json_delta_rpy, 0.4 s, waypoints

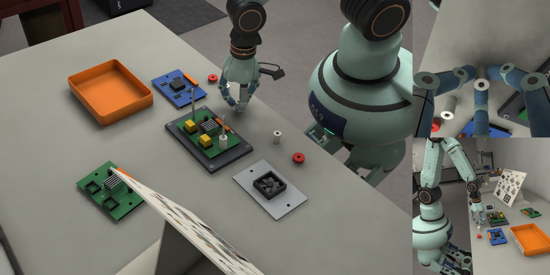R 278 -68 24, 1 0 -100, 99 13 1, 17, tips 0 -16 146, 14 9 147, -15 9 146. Base. Camera 751 629 732, -34 -63 -70, -88 48 0

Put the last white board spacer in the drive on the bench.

{"arm": {"position": {"x": 0.0, "y": 0.0, "z": -0.4}, "grip": 0.23, "thumb": {"thumb_x": 0.0, "thumb_y": -8.0, "thumb_z": 0.0}, "index": {"index_x": 7.1, "index_y": 3.6, "index_z": 0.2}, "middle": {"middle_x": -6.1, "middle_y": 3.6, "middle_z": 0.2}}}
